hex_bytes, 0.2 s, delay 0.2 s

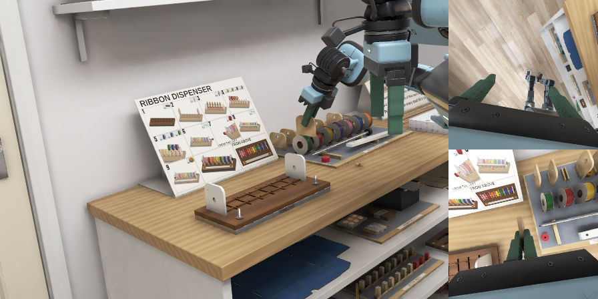R 216 377 1537, -33 87 37, 74 -1 68, 5. L 239 203 816, 0 100 0, 6 0 100, 110. Base. Camera 523, -2 28 96, 100 8 0

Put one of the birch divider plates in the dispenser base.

7465E077D800800800FFF800800800800800800000800800800
